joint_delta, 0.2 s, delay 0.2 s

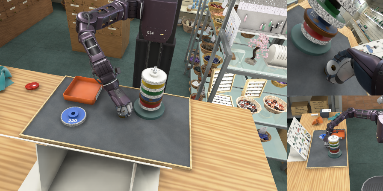R joints 90 32 -106 71 115 -42 -33, 599 -77 36, 0 0 -100, 49 87 0, 41, tips 13 12 104, 21 65 105, 5 66 105, -9 35 47, -18 34 43. Torso joints 656. Base. Camera 1192 36 661, -75 -4 -66, -14 99 10

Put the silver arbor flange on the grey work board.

R501500500500500500501502t500498500i500502500m500502500r500500500l500500500 B500500500
